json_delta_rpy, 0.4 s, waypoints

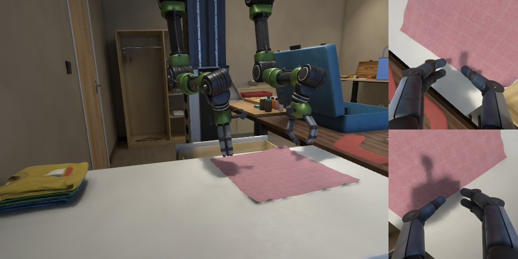R 501 -166 873, 35 -2 -94, 84 -44 32, 27, tips 0 -23 146, 12 21 146, -12 21 147. L 513 140 873, 35 -4 -94, -87 -38 -31, 27, tips 0 23 146, 12 -22 146, -12 -21 147. Base. Camera 1226 -517 1149, -92 30 -24, 32 95 -4

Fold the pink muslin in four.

{"right": {"position": {"x": 43.9, "y": 1.2, "z": -23.1}, "rotation": {"roll": -2.1, "pitch": 10.3, "yaw": 13.6}, "thumb": {"thumb_x": 0.0, "thumb_y": -0.2, "thumb_z": 0.2}, "index": {"index_x": 0.0, "index_y": 0.2, "index_z": 0.2}, "middle": {"middle_x": 0.0, "middle_y": 0.9, "middle_z": -0.1}}, "left": {"position": {"x": 41.2, "y": -5.3, "z": -23.3}, "rotation": {"roll": 3.1, "pitch": 9.6, "yaw": -9.2}, "thumb": {"thumb_x": 0.0, "thumb_y": -0.1, "thumb_z": 0.0}, "index": {"index_x": 0.0, "index_y": -0.3, "index_z": -0.1}, "middle": {"middle_x": 0.0, "middle_y": 0.1, "middle_z": 0.1}}, "base": {"forward": -0.1, "left": -0.1, "turn_left": 0.0}}
